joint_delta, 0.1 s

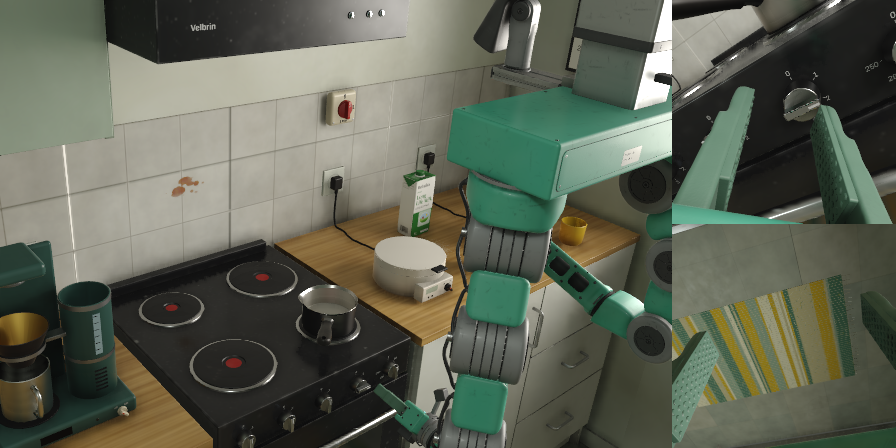R joints -2 -30 17 121 127 139 128, 289 -227 975, 0 0 -100, 0 -100 0, 104. L joints -55 -22 -7 80 40 81 67, 332 111 884, 100 3 10, 9 -70 -71, 40. Torso joints 456. Base. Camera -561 1091 1910, 67 -61 -43, -65 -76 6

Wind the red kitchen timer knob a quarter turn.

L535495514529444526547499
